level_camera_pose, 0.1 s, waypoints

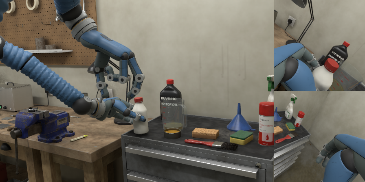R -76 198 1056, 0 100 1, 97 1 -24, 69, tips 26 28 197, 42 123 200, 11 123 199, -19 65 106. L -9 398 1452, 88 47 10, 12 0 -99, 63, tips 27 -29 198, 36 -117 200, 7 -118 199, -22 -112 193. Camera 490, -1 19 98, 100 6 0
R481550514500600501597501476069t500500500i500500500m500500500r500500500 L498600613588547510512500401063t500500500i500500500m500500500r500500500

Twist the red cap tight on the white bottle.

R481550514500600500597500476070i500500499 L498600613588547511512500401048t500465492i500519497m500510498r501504499
